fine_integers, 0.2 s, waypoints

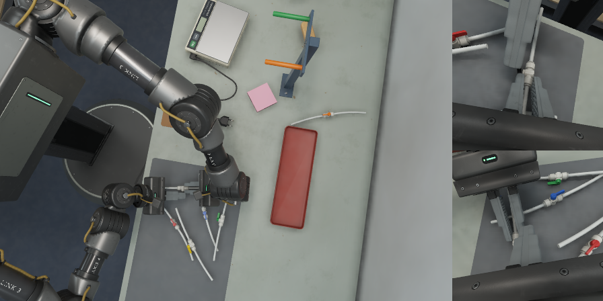R 467 7 48, 68 33 -66, 46 -89 2, 0. L 475 38 16, -65 -33 -68, -46 89 0, 12. Base. Camera 576 93 1175, -4 10 -99, 89 46 1
46671,685,4753,-26324,-6500,-12029,0,47511,3824,1551,5517,-22683,2370,1210,0,0,0

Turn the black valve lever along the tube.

47131,910,4237,-26323,-6501,-12029,0,47509,3830,1542,5524,-22695,2367,49,27,0,-2
